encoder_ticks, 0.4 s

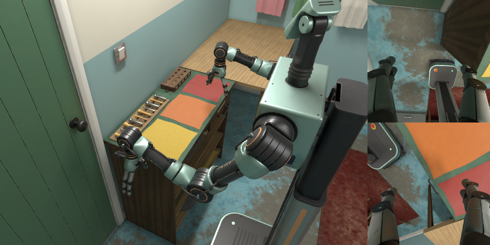R joints 11 53 103 56 -108 40, 442 -466 954, 0 -1 -100, 87 -48 0, 126, tips 0 -75 146, 12 74 147, -12 74 147. L joints 28 0 88 0 -115 90, 545 236 894, 0 0 -100, 0 -100 0, 126, tips 0 75 145, 12 -74 147, -12 -74 147. Torso joints 741. Base. Camera 67 801 1828, 32 -69 -66, -91 -42 1
2169,2656,3216,2681,820,2498,126,0,-75,146,12,74,147,-12,74,147,2362,2047,3049,2046,735,3072,126,0,75,145,12,-74,147,-12,-74,147,741,0,0,2048

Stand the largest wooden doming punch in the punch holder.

2189,2644,3208,2671,803,2680,126,0,-75,146,12,74,147,-12,74,147,2362,2047,3049,2046,735,3072,126,0,75,145,12,-74,147,-12,-74,147,741,0,0,2048
